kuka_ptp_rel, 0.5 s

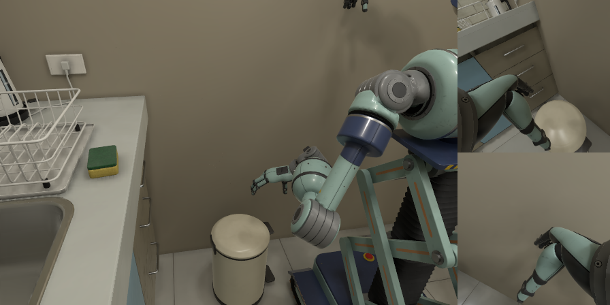R joints 128 2 -77 73 -93 102 -110, 495 84 1217, 0 0 -100, 100 0 0, 96, tips 15 -12 123, 21 106 124, 4 106 125, -13 107 122. L joints -32 34 -6 134 -23 -95 106, 289 406 627, 23 11 -97, -18 -97 -15, 96, tips 15 12 123, 21 -104 125, 4 -107 126, -12 -107 122. Torso joints 276. Camera -562 717 1318, 84 -15 -51, -18 -98 1

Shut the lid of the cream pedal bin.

END
